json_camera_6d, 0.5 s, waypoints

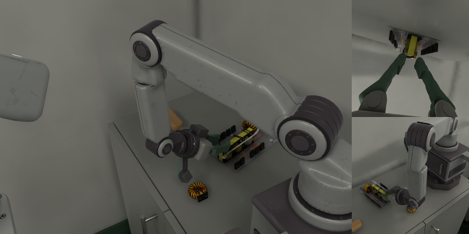R 113 68 974, 68 4 73, -64 -44 63, 22. Camera 721, -6 -79 -61
{"arm": {"position": [0.113, 0.068, 0.974], "rotation": [-0.346, 0.898, 0.273, -0.642, -0.439, 0.629], "gripper": 0.022}}

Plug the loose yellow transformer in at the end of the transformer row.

{"arm": {"position": [0.113, 0.075, 0.979], "rotation": [-0.344, 0.898, 0.274, -0.642, -0.437, 0.630], "gripper": 0.000}}
